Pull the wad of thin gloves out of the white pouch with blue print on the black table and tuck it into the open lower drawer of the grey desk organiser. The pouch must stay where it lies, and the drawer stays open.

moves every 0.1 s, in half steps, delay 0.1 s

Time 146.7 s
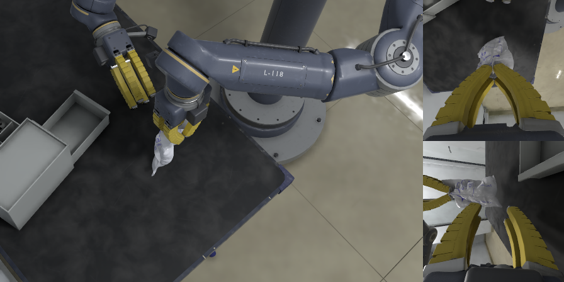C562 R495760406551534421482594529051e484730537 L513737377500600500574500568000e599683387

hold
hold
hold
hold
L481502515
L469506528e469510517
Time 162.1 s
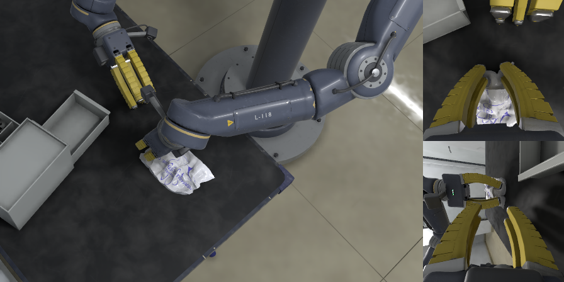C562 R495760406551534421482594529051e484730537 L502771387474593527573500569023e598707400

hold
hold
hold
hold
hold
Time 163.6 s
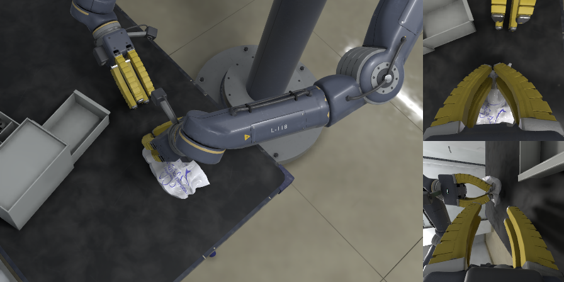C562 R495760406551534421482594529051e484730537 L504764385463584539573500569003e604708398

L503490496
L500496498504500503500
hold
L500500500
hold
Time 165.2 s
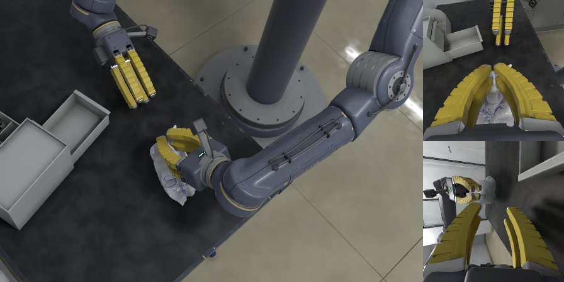C562 R495760406551534421482594529051e484730537 L510755379439548563572500569003e609712398

L500498500502500502500
hold
hold
hold
hold
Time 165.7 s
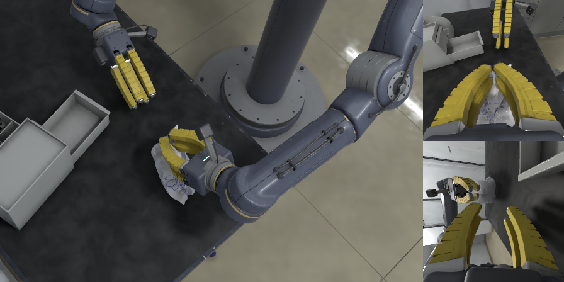C562 R495760406551534421482594529051e484730537 L510755379439547564572501569003e609712398

hold
hold
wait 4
R500498498490496511500 L500496498502500500500
R501498496482490522500 L502492498
R503498494478488527500 L502490498504500503500
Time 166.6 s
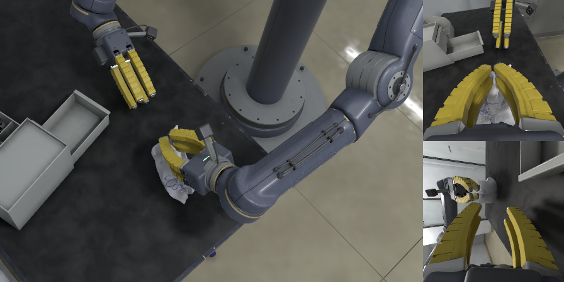C562 R495759406551533420477594524051e485731537 L510754379439546564572500569003e609711398

R503496494476488527500 L502490498504500503500
R503496494476488527500 L503490496504500503500
R501496494476488527500 L503488496504500503500
R503498492478490527500 L503488496504500503500
R503498492478490527500 L502488498504500503500
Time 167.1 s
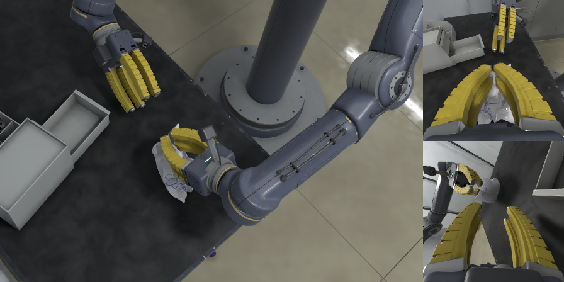C562 R495758404552528419451587499051e490734534 L511751379438543566573500569003e609711398

R501496494478488527500 L502488498
R501496496476488527500 L502490498504500503500
R503496494476488527500 L503490496503500505500
R503498494476490527500 L505490497
R501496494478488527500 L504490499504500503500
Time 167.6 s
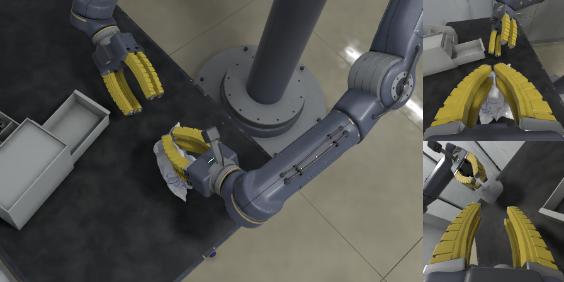C562 R496758403554524419435573478051e494736531 L511749378437540567573500569003e610711397

R503496494478488527500 L502488498504500503500
R501496494476488527500 L500490498504500503500
R503498494476488527500 L503488496502500502500
R503496494478490527500 L504490499504500503500
R501496494478490527500 L502488498504500503500
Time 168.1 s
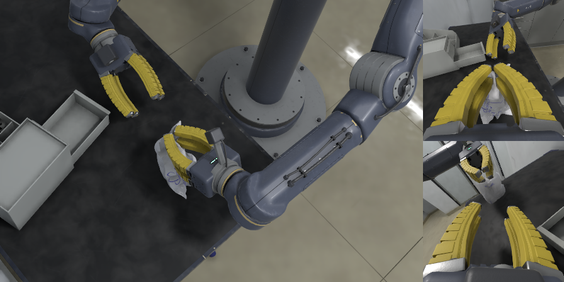C562 R496757402557520421423546456051e496736527 L512745377436536568573500569003e611710397

R501498494478488527500 L502490498504500503500
R501496492476488527500 L503488496504500503500
R503496494476488527500 L503490496503500505500
R503498496478488527500 L502488498
R501498494478490527500 L502490498502500502500
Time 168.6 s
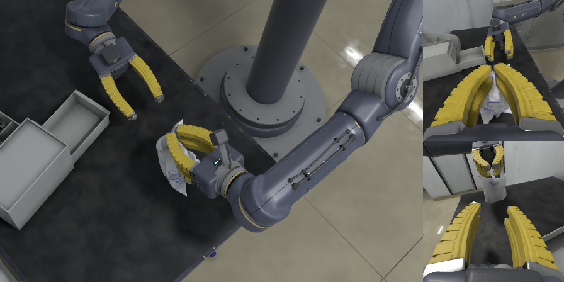C562 R497756400561518423421516441051e498735523 L513743377435533569573500569003e611710397

R503496494478490525500 L502490498504500503500
R503498496487492516500
hold
L500498500
hold
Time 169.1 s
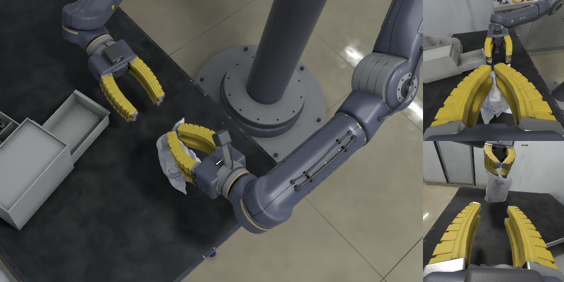C562 R497755399563518425423500436051e499734520 L513741377435531569573500569003e611710396

hold
hold
R507490493502498502540 L508500499504500503500
R517480482505494505540 L517498497507502507500
R529478470505490505540 L521496495511502510500
R536490465505488505540 L519494497511502510500e495510507
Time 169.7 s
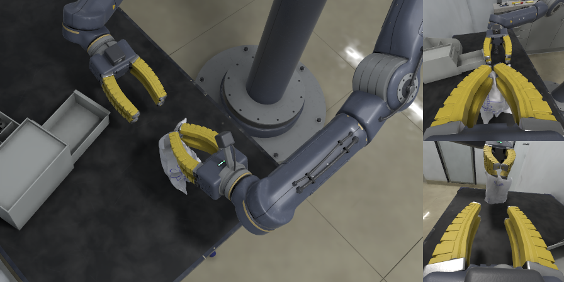C562 R500753396565521427426500433068e498732517 L516741376434525571573500568003e612710397

R540496462503490505540 L519494497511502510500e492510511
R538496462503490505529 L521496497511502510500e493508509
R540496462504490503500 L521496497511504508500e493502505
R536496465504492503500 L519498497509504507500e493502503
R524498477 L511496498505502505500
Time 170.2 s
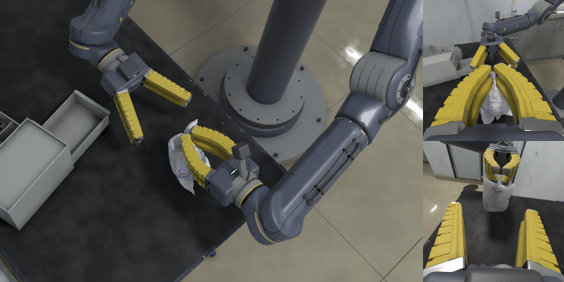C562 R510751387571525434432500427110e501726505 L521740375434514574575500567003e610712398

R509500491502498502500
hold
hold
hold
hold
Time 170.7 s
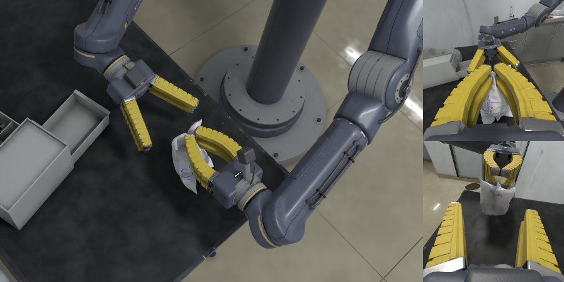C562 R511751386571526435433500426110e501725504 L521739375434512574575500566003e610712398

hold
R510502489498500498480
R519506481497498495500
R524508475497498495500
R524508477496498497500
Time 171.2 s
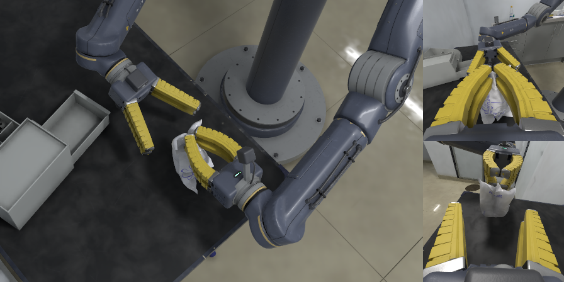C562 R514753383573523435433500425104e504724499 L521739375434512574575500566003e610712398

R524506475496500497500
R522506475497500495500
R512504486
R505502495
hold
